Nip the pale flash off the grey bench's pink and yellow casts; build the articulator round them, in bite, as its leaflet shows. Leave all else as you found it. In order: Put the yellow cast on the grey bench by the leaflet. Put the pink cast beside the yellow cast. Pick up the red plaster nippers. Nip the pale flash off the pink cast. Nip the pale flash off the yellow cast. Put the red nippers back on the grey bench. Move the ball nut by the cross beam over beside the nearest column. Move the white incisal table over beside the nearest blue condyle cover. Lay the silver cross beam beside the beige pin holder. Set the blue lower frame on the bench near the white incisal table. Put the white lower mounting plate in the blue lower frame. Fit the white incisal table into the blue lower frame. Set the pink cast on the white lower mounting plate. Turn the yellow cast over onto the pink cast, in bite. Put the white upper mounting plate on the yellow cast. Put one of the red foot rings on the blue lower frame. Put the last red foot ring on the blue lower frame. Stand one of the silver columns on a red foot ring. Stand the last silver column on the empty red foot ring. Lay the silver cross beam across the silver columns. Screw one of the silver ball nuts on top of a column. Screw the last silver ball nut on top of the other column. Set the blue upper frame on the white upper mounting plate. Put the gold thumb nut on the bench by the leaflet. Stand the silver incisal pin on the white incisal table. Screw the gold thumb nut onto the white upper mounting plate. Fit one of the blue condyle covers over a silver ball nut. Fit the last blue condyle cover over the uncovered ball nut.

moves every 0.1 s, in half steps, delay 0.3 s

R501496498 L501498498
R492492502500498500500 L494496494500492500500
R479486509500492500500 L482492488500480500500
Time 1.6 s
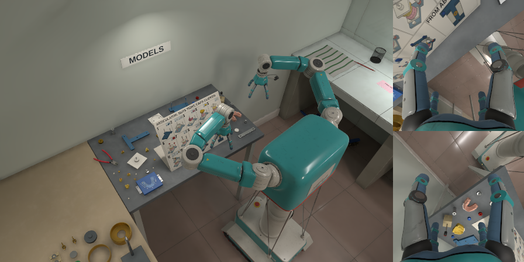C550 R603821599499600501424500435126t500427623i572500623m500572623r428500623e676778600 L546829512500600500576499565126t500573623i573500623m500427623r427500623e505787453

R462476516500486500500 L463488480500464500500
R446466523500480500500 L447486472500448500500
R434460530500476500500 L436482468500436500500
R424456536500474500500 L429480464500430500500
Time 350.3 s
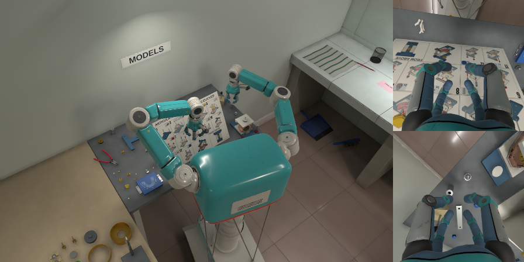C550 R565842603500600500418500443031t500478623i523500624m500522623r477500623e624797561 L510823515501600500493500400038t500526623i526500623m500474623r474500623e446757482

hold
hold
hold
hold
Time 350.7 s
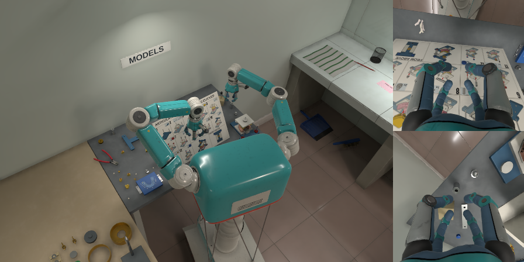C550 R564843607500600500418500443031t500478623i523500624m500522623r477500623e621797561 L510823515501600500493500400038t500526623i526500623m500474623r474500623e445757482

R509512500
R515528501
R517540502
R512544502
R507540499
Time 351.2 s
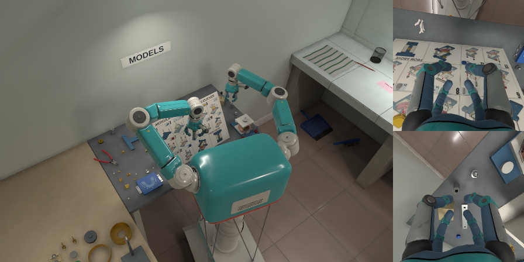C550 R565844607500600500418500443031t500478623i523500624m500522623r477500623e622798561 L510823515501600500493500400038t500526623i526500623m500474623r474500623e445757482

R503532499
R501522498e496502503
R501514498e496500503
R501502498500500500500
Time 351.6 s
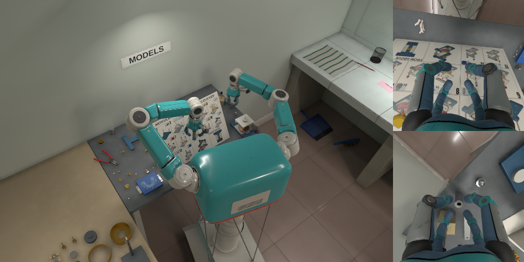C550 R568854607500600500418500443031t500478623i523500624m500522623r477500623e624803561 L510823515501600500493500400038t500526623i526500623m500474623r474500623e445757482

hold
hold
Rt500504501i494500500m500494500r506500500
hold
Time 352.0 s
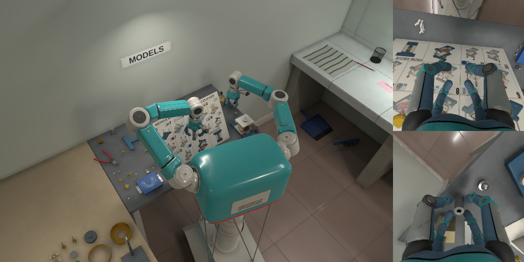C550 R568857607500600500418500443031t500478623i523500624m500522623r477500623e624804561 L510823515501600500493500400038t500526623i526500623m500474623r474500623e445757482

Rt500505501i494500500m500494500r506500500
Rt500506500i494500500m500494500r506500500
Rt500506500i494500500m500494500r506500500
Rt500506499i493500499m500494499r506500499
Ri497500499m500498499r504500499
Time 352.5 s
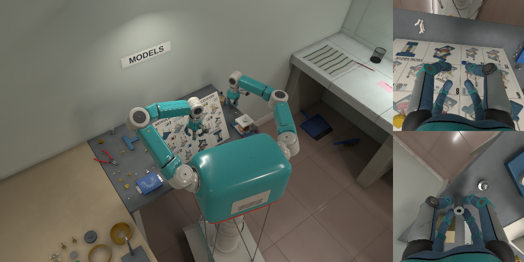C550 R568857607500600500418500443022t500482624i518500624m500517624r482500624e624804561 L510823515501600500493500400038t500526623i526500623m500474623r474500623e445757482

Rt500505497i492500496m500492496r508500496
Rt500509495i486500492m500486492r514500493
Rt500512493i481500489m500481489r518500489
Ri482500490m500482490r517500490
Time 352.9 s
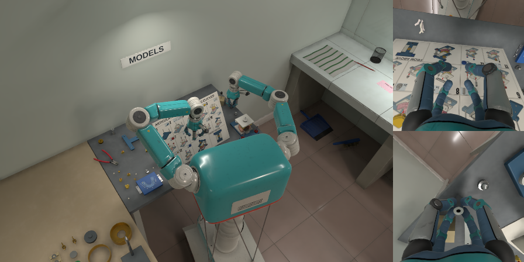C550 R568857607500600500418500443014t500486624i514500624m500514624r486500624e624804561 L510823515501600500493500400038t500526623i526500623m500474623r474500623e445757482

hold
Ri483500490
hold
hold
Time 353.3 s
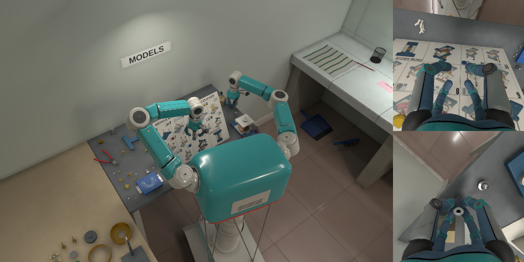C550 R568857607500600500418500443012t500487623i513500623m500513623r487500623e624804561 L510823515501600500493500400038t500526623i526500623m500474623r474500623e445757482

R501482498
R502462496
R509444484
R519436469500502500500
R530436453500508500500
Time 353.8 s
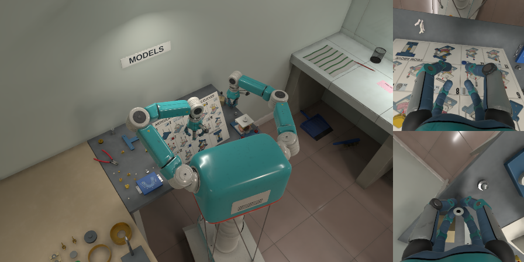C550 R568856607500600500418500443012t500487623i513500623m500513623r487500623e624803561 L510823515501600500493500400038t500526623i526500623m500474623r474500623e445757482

R539440439500514500500
R543446432500516500500
R545450429498516499500
R547456425498516499500
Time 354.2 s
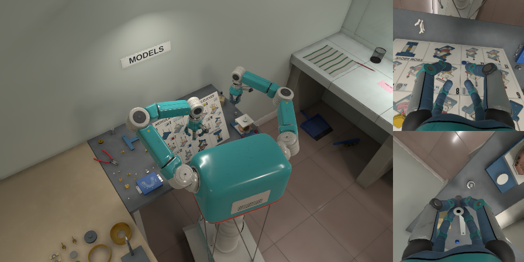C550 R571844602500600500416500446012t500487623i513500623m500513623r487500623e632798560 L510823515501600500493500400038t500526623i526500623m500474623r474500623e445757482

R548460424500518500500e566472474
R549464422500518500500
R550470420498516499500
R550478420498516499500
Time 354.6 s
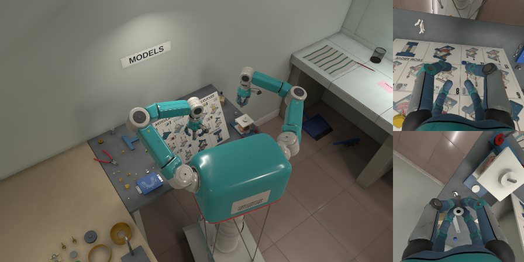C550 R581834586500600500410500456012t500487623i513500623m500513623r487500623e647793557 L510823515501600500493500400038t500526623i526500623m500474623r474500623e445757482

R549484422500516500500
R542496430500514500500
R536508442498512499500
R525516461498510499500
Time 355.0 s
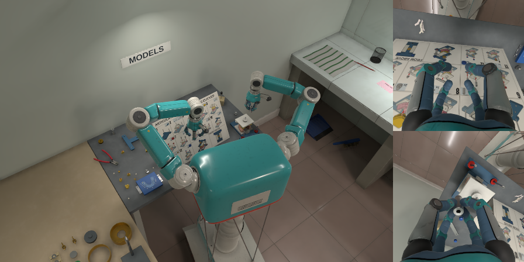C550 R592828569500600500405500468012t500487623i513500623m500513623r487500623e661788550 L510823515501600500493500400038t500526623i526500623m500474623r474500623e445757482

R514522478498508499500
R506516489500504500500
R502510496
hold
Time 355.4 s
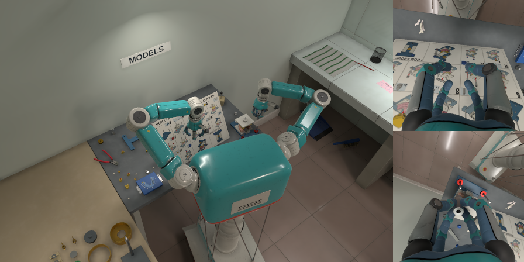C550 R600830557500600500403500478012t500487623i513500623m500513623r487500623e671786543 L510823515501600500493500400038t500526623i526500623m500474623r474500623e445757482

hold
hold
R499498497
hold
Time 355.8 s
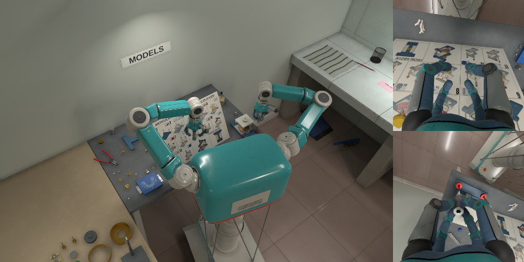C550 R601833556500600500402500479012t500487623i513500623m500513623r487500623e672787542 L510823515501600500493500400038t500526623i526500623m500474623r474500623e445757482

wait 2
R502502496
R503508495
R503514495
R503516495
